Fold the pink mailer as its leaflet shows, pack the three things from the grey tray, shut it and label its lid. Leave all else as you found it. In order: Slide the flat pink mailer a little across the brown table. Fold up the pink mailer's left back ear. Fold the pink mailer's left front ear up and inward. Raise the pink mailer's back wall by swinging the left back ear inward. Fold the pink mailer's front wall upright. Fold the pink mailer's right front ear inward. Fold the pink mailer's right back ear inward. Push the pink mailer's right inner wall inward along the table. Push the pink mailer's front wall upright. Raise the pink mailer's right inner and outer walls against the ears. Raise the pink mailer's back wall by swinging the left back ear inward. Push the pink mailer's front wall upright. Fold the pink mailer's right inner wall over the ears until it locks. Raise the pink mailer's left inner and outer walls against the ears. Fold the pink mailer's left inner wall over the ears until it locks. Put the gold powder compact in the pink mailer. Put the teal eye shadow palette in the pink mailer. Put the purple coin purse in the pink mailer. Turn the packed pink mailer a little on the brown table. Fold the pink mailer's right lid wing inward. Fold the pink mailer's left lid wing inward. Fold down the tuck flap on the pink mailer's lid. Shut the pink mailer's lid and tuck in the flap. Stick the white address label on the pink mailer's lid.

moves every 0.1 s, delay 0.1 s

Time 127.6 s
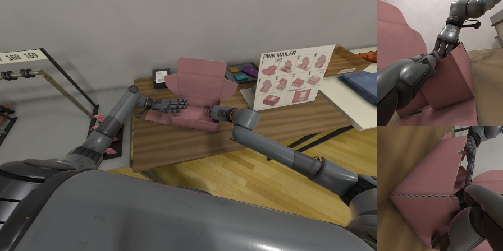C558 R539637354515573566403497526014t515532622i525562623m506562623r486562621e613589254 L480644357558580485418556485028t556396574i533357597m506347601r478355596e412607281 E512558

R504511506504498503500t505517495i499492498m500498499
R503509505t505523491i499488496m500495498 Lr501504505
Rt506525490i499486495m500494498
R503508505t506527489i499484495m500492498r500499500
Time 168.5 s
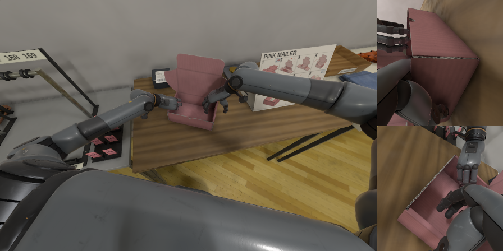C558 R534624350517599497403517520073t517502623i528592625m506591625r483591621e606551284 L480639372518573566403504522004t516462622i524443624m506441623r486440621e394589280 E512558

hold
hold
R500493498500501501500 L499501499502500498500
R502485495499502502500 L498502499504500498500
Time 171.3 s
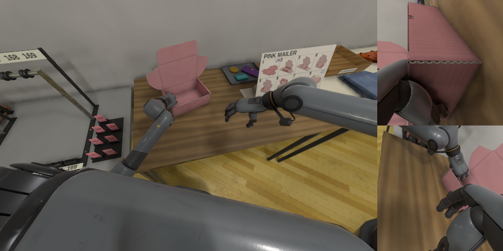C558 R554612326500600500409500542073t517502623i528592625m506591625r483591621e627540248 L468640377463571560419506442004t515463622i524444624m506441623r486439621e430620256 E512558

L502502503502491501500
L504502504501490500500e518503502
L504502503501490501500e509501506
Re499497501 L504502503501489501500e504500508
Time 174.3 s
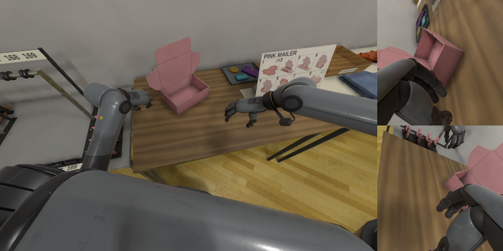C558 R554612326500600500409500542073t517502623i528592625m506591625r483591621e626539248 L442617348477591534415499447023t517473623i525433624m506433624r486433621e416616247 E512558

L463494480488505491500
L478496488493503495500
L491499495497501498500
hold
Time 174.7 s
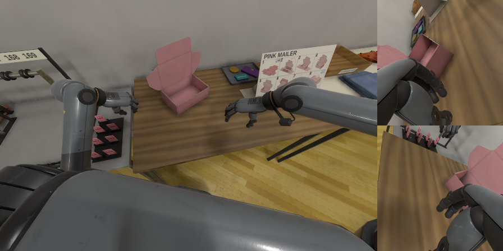C558 R554612326500600500409500542073t517502623i528592625m506591625r483591621e627539248 L431615340489597523412501452023t517473623i525433624m506433624r486433621e413614246 E512558

hold
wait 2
L500499500
L499498498
L499498498
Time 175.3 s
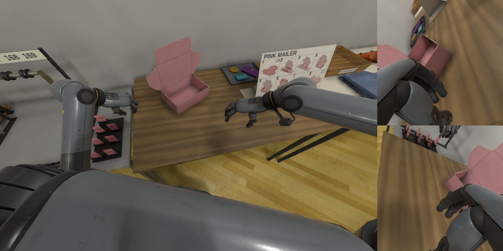C558 R554612326500600500409500542073t517502623i528592625m506591625r483591621e627539248 L431615340489597522412501452023t517473623i525433624m506433624r486433621e412614246 E512558

hold
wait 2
R499500500
R496501499500499500500
R492501498500497500500e500508503
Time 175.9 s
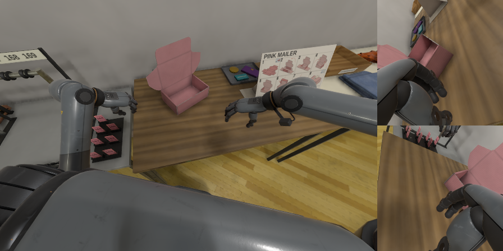C558 R554612326500600500409500542073t517502623i528592625m506591625r483591621e626539248 L430614340489597522412501452023t517473623i525433624m506433624r486433621e412614246 E512558

R487501497500495501500e500513505
R483501497501494501500e499517507
R479501497501493501500e499522507 Le500501501
R476500496502493502500e498528507 Le500500501
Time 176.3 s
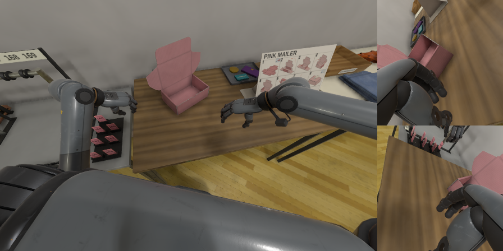C558 R549613325499600501407499536073t517502623i528592625m506591625r483591621e626543251 L430614340489597522412501452023t517473623i525433624m506433624r486433621e412614246 E512558

R476497496503494503500e498533503
R477495496503494504500e496537502
R480492498504496506500e495541497
R485489501505498506500e493545493
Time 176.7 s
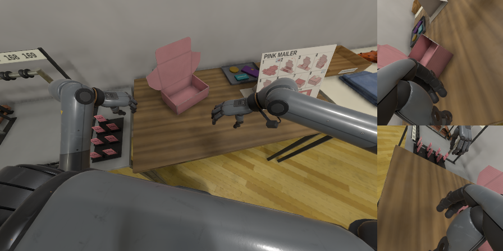C558 R538612323495600504404494527073t517502623i528592625m506591625r483591621e625557253 L430614340489597522412501452023t517473623i525433624m506433624r486433621e412614246 E512558

R492488503505501506500e491547488
R501487505505505507500e488547482
R512488506504508507500e486547476
R524491506504511506500e483545471
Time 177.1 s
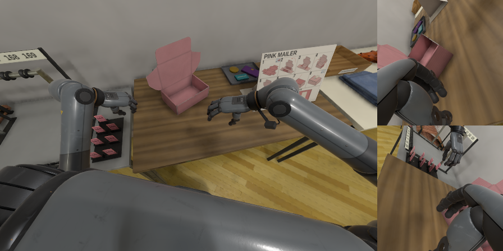C558 R534607324486598511405483528073t517502623i528592625m506591625r483591621e621577247 L430614340489597522412501452023t517473623i525433624m506433624r486433621e412614246 E512558

R534495505503514504500e481542466
R543499501501517503500e480537463
R551503497499519502500e479532461
R555508492498519501500e478526461
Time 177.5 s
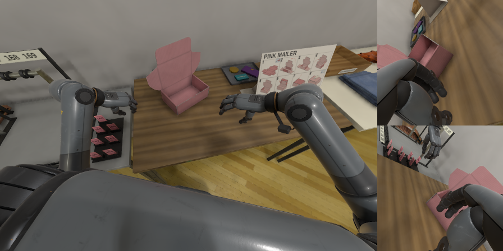C558 R548604326481597518414475545073t517502623i528592625m506591625r483591621e614595233 L430614340489597522412501452023t517473623i525433624m506433624r486433621e412614246 E512558

R555512487497519500500e478520462
R553514483496518499500e479516465
R549514480495517499500e481512469
R541513480495514499500e484507474
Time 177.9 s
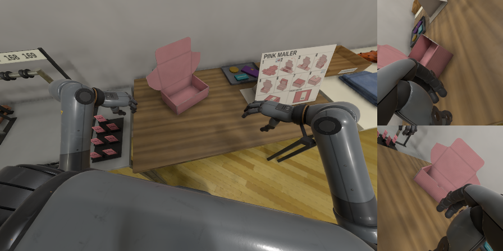C558 R572609321485597519431476568073t517502623i528592625m506591625r483591621e604604217 L430614340489597522412501452023t517473623i525433624m506433624r486433621e412614246 E512558

R533510482496511498500e487504480
R524508485497508498500e491502485
R514505491498505499500e495502491
R505502496
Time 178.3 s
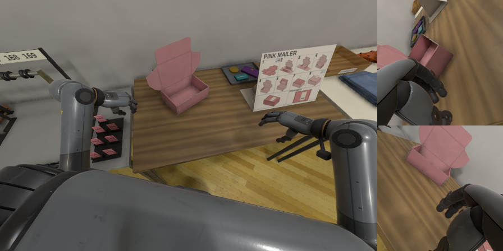C558 R587614313490598516444481581073t517502623i528592625m506591625r483591621e598607207 L430614340489597522412501452023t517473623i525433624m506433624r486433621e412614246 E512558

hold
hold
hold
hold
B498500498
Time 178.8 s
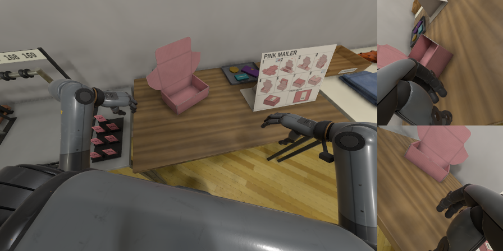C558 R589614312490598515445482582073t517502623i528592625m506591625r483591621e597607206 L430614340489597522412501452023t517473623i525433624m506433624r486433621e412614246 E512558

B491500493
B479500485
B465501475
R500498495 B454501466
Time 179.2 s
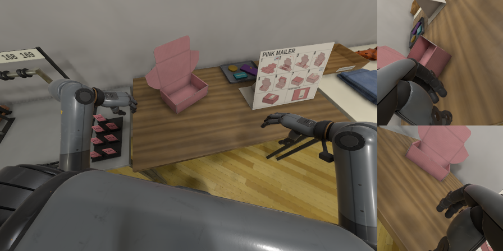C558 R588615311490598514445483582073t517502623i528592625m506591625r483591621e597607205 L430615339489597522412501452023t517473623i525433624m506433624r486433621e412614244 E512558

R501498496500501500500 B446502460
L501499498 B440502458
B436503455
B435503455
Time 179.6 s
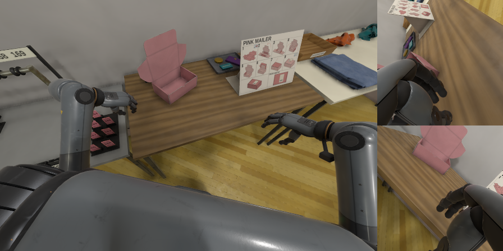C558 R589614312490599514446483582073t517502623i528592625m506591625r483591621e597607206 L430614340489597522412501452023t517473623i525433624m506433624r486433621e412614246 E512558

R499499498 L499499499 B437503456
B441502461
B448502466
B458501471
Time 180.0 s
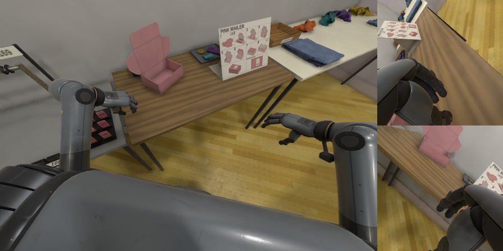C558 R589614312490598515446482582073t517502623i528592625m506591625r483591621e597607207 L430614340489597523412501452023t517473623i525433624m506433624r486433621e412614247 E512558

B469501478
R500501503 B481501488
L499502502 B493500495
L499502502 B501500493
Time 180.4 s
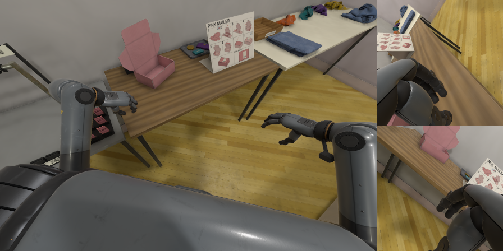C558 R589614312490598515446482582073t517502623i528592625m506591625r483591621e597607207 L431614340489597523412501452023t517473623i525433624m506433624r486433621e412614247 E512558

B506500482
L501500502 B508500467
L502499500 B510500454
R502500499 B512500444
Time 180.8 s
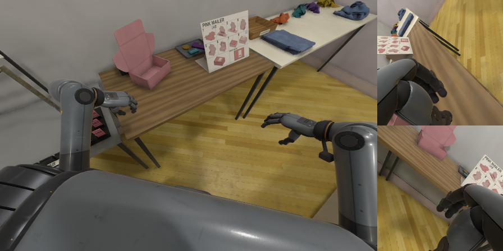C558 R589614312490599514446483582073t517502623i528592625m506591625r483591621e598607206 L430614340489597522412501452023t517473623i525433624m506433624r486433621e412614246 E512558

L501500500 B514499437
L501500501 B516499430
B518499425
B519499421
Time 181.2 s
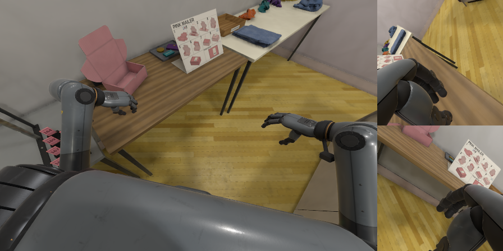C558 R589614312490599514446483582073t517502623i528592625m506591625r483591621e598607206 L431614340489597522412501452023t517473623i525433624m506433624r486433621e412614246 E512558

B519499419
R500500499 B518499420
B518499422
B517499427
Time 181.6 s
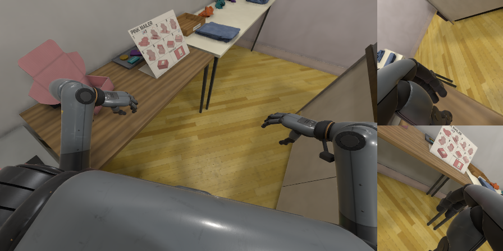C558 R589614312490599514446483582073t517502623i528592625m506591625r483591621e597607206 L431614340489597522412501452023t517473623i525433624m506433624r486433621e412614246 E512558

B516499433
B513499442
R500500500 B511499453
B509499464
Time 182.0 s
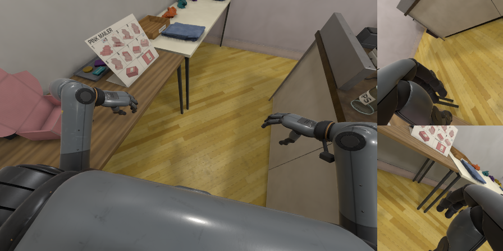C558 R589614311490599514446483582073t517502623i528592625m506591625r483591621e597607206 L431614340489597522412501452023t517473623i525433624m506433624r486433621e412614246 E512558

L499500499 B506500476
R499500501 B503500488
L498500499 B503500499
R499499500 L498500498500500500500 B507500507
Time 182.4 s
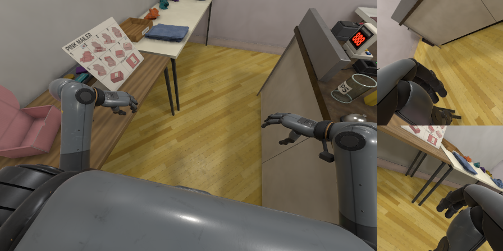C558 R589614312490598514446483582073t517502623i528592625m506591625r483591621e597607206 L431614340489597522412501452023t517473623i525433624m506433624r486433621e412614246 E512558

L499500500 B513500513
B521500519
R500501502 B528500525
R499501502500499500500 L500501501 B535501531
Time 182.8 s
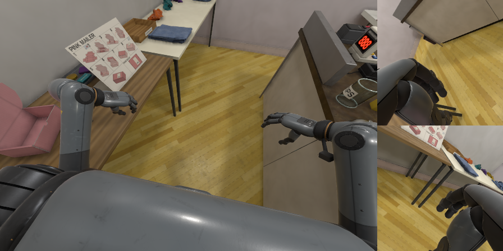C558 R589614312490598515446482582073t517502623i528592625m506591625r483591621e598607207 L430614340489597523412501452023t517473623i525433624m506433624r486433621e412614247 E512558

B540501536
B546502540
L499501501 B552502543
B557502548
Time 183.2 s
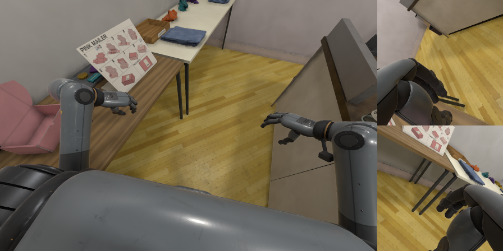C558 R588614312490598515445482582073t517502623i528592625m506591625r483591621e598607207 L430614340489597522412501452023t517473623i525433624m506433624r486433621e412614246 E512558

B560503551
B564503556
R499499500 B568504559
B570504559
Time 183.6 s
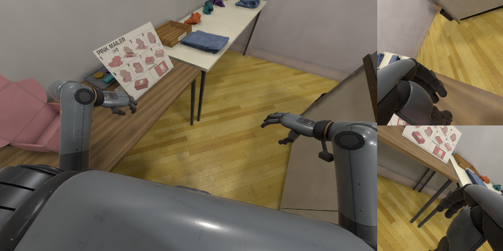C558 R588614312490598515445482582073t517502623i528592625m506591625r483591621e597607207 L430614340489597522412501452023t517473623i525433624m506433624r486433621e412614246 E512558

B572504561
B573504560
B573504562
B574505564
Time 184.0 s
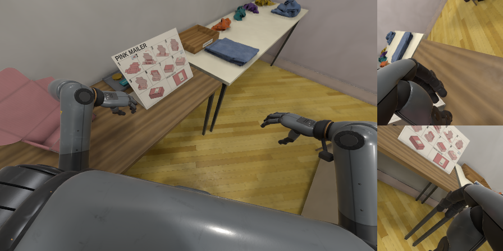C558 R588614312490598514445482582073t517502623i528592625m506591625r483591621e597607206 L430614340489597522412501452023t517473623i525433624m506433624r486433621e412614246 E512558

B573505562
B572504560
L499500500 B568504556
B566504556
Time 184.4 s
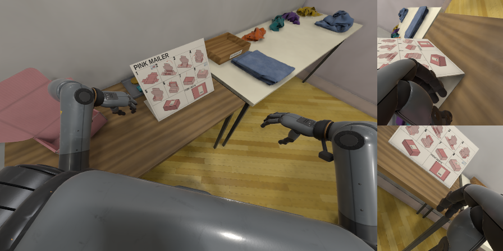C558 R588614312490598514445483582073t517502623i528592625m506591625r483591621e597607206 L430614339489597522412501452023t517473623i525433624m506433624r486433621e412614245 E512558

B563504554
B559503548
B554503544
B548502540
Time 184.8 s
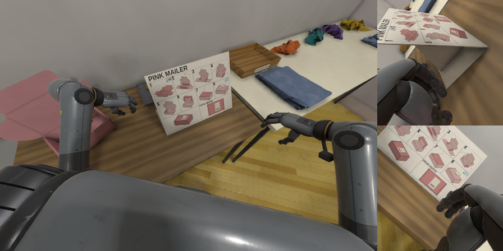C558 R588614312490598514445483582073t517502623i528592625m506591625r483591621e598607206 L430614339489597522412501452023t517473623i525433624m506433624r486433621e412614245 E512558

L500499498 B543502536
B537502531
B531501526
B525501520
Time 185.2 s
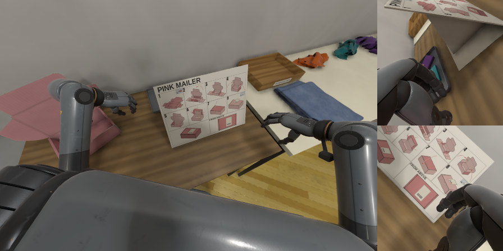C558 R588614312490598514445483582073t517502623i528592625m506591625r483591621e598607206 L430614339489597522412501452023t517473623i525433624m506433624r486433621e412614245 E512558

B518501513
R501499497 L501499499 B511501509
hold
hold
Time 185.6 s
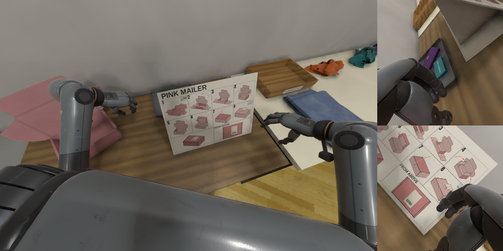C558 R588614312490598514445483582073t517502623i528592625m506591625r483591621e598607206 L430614339489597522412501452023t517473623i525433624m506433624r486433621e412614245 E512558

hold
hold
hold
hold
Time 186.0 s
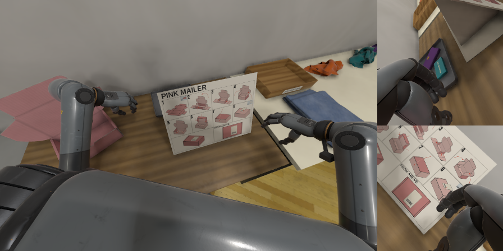C558 R589614312490598515445482582073t517502623i528592625m506591625r483591621e598607207 L430614340489597522412501452023t517473623i525433624m506433624r486433621e412614246 E512558

hold
hold
hold
hold
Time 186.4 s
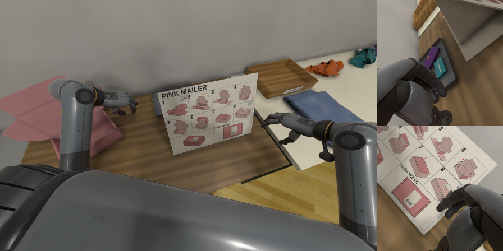C558 R589614312490598515445482582073t517502623i528592625m506591625r483591621e598607206 L430614340489597522412501452023t517473623i525433624m506433624r486433621e412614246 E512558

B500500500 E503499
E521494
E551486
E585478
E608471
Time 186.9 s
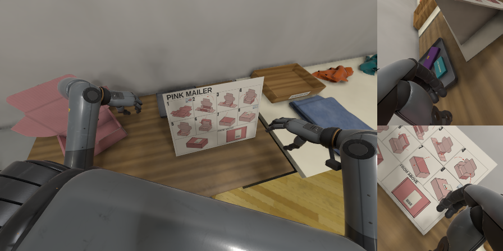C557 R594615305491598515452482586073t517502623i528592625m506591625r483591621e595607199 L439614345491597523409501459023t517473623i525433624m506433624r486433621e413614252 E516557

E614470
E599473
E568482
hold
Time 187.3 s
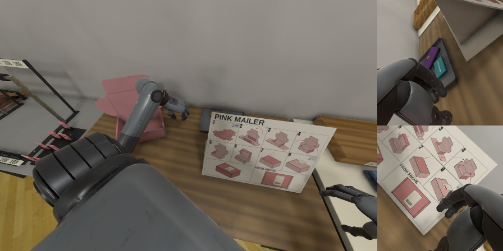C550 R617617255499598517494482598073t517502623i528592625m506591625r483591621e571609159 L494617359502597525400501503023t517473623i525433624m506433624r486433621e431616287 E542550

hold
hold
hold
hold
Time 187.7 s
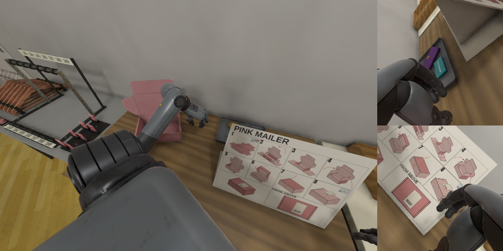C548 R619617239501598517507482598073t517502623i528592625m506591625r483591621e561610150 L511617358505597524401501516023t517473623i525433624m506433624r486433621e439617295 E549548

hold
L510502504t500502500i500498500m500498500r500498500
L521504508500501500500t500504500i500497500m500497500r500497500
L529506511500502500500t500505500i500495500m500495500r500495500
L533507512500502501500t500503500i500497500m500497500r500497500
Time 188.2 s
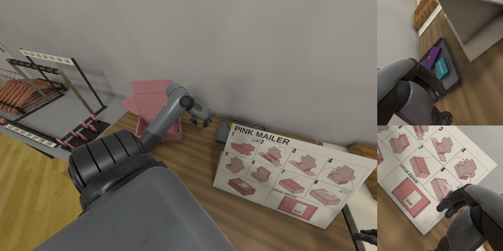C548 R619617239501598518507482598073t517502623i528592625m506591625r483591621e561610150 L517619360505597524401501517027t517475623i525431624m506431624r485431621e441617298 E549548

L535507512500502500500t500505500i500495500m500495500r500495500
L535507513500502500500t500503500i500498500m500497500r500497500
L535507513t500506500i501494500m500494500r499494500
L535507513500502500500t500503500i500498500m500498500r500498500e526498516
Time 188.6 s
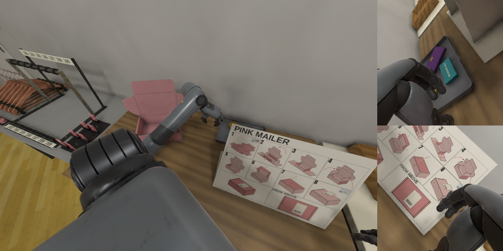C548 R619617239501598517507482598073t517502623i528592625m506591625r483591621e561610150 L532622366505597523402500520036t517480623i526427624m506426624r485426621e449616307 E549548

L535507512t500507500i501494500m500494500r499494500
L536507512500502500500t500502500i500498500m500498500r500498500
L535507513500502500500t500507500i501493500m500493500r499493500
L535507513t500502500i500498500m500498500r500498500
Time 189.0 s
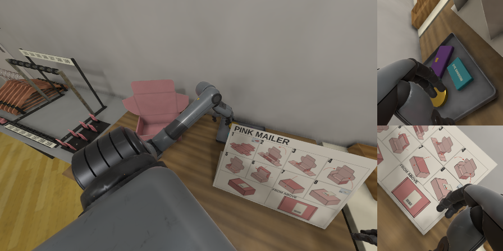C548 R619618239501598517507482598073t517502623i528592625m506591625r483591621e561610150 L547625371505597522403500523046t517485623i526422624m506422624r485421621e460614315 E549548

L535508512500502499500t500507500i501493500m500493500r499493500
L534508512t500502500i500498500m500499500r500499500
L531510512500501500500t500507500i501493500m500493500r499494500
L527512511500501500500t500502500i500499500m500499500r500499500
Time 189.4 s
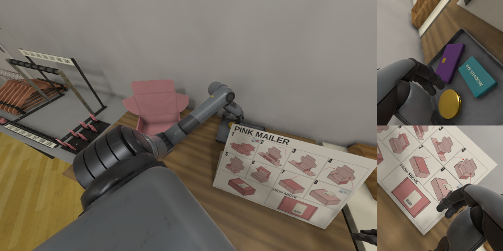C548 R619618239501598517507482598073t517502623i528592625m506591625r483591621e561610150 L562628377506597522403500525057t516490623i527416624m506416624r484416621e472611321 E549548

L521513508t500507500i501494500m500493500r499493500
L516514506t500502500i500499500m500499500r500498500
L514515505t500507500i501493500m500493500r499493500
L512516505t500506500m500494500r500495500
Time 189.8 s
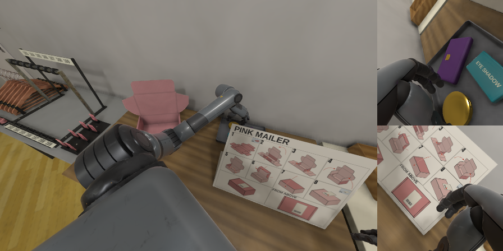C548 R619618239501598517507482598073t517502623i528592625m506591625r483591621e561610150 L571635380505598521403500526067t516495623i527412624m506412625r484411621e480608324 E549548

L507510503
Li500498500
hold
hold
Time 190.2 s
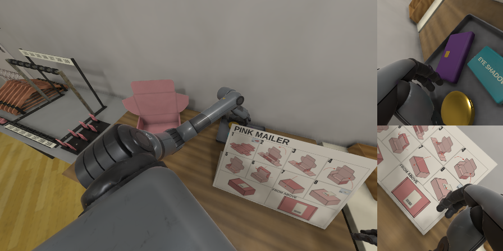C548 R619618239501598517507482598073t517502623i528592625m506591625r483591621e561610150 L573638381506598521403500526078t516501623i528407625m506406625r483407621e482607324 E549548

L498504501501500500500
L496510502501501500500
L497512502
L499512501
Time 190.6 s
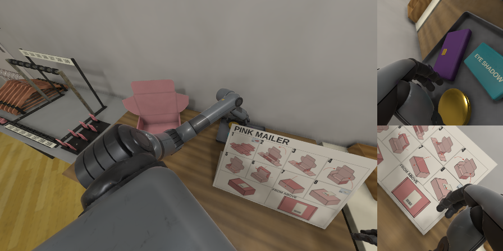C548 R619618239501598518507482598073t517502623i528592625m506591625r483591621e561610150 L572641382506597522404500526078t516501623i528406625m506406625r483406621e482608323 E549548

L500512500
L500511500
L500507500
hold
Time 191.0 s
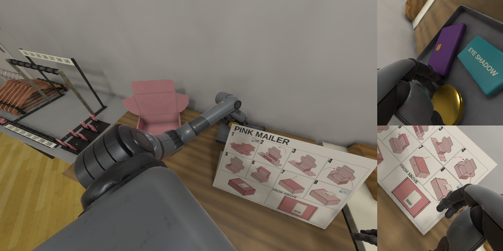C548 R619618239501598518507482598073t517502623i528592625m506591625r483591621e561610150 L572645382506597522404500527078t516501623i528407625m506406625r483406621e482608323 E549548

hold
Lt501497500i500504500m500503500r500502500
Lt501491500i499506500m500508500r501507500
Lt500489500m500511500r501510500
Lt500495500i499507500m500505500r500504500
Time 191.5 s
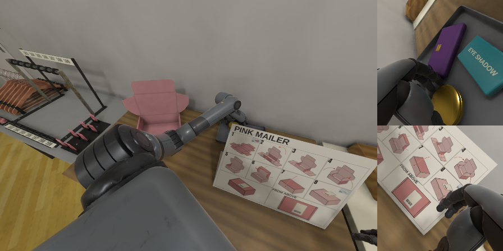C548 R619618239501598518507482598073t517502623i528592625m506591625r483591621e561610150 L573645382507597522404501527073t517498623i528408624m506409625r483409621e482608323 E549548

Lt500495500i499507500m500504500r500504500
Lt500501500m500499500
Lt500497500i500503501m500501500r500505499
Lt500491500i500506501m500503500
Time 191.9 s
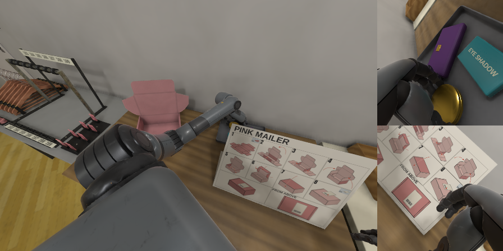C548 R619618239501598518507482598073t517502623i528592625m506591625r483591621e561610150 L573645382507597522404501527064t517493623i527412624m506413625r484416621e482608323 E549548

Lt501484499i499509500m500505499
L499502500t501484499i499510500m500505499
Lt501484499i499511500m500507499r500501500
Li499512500
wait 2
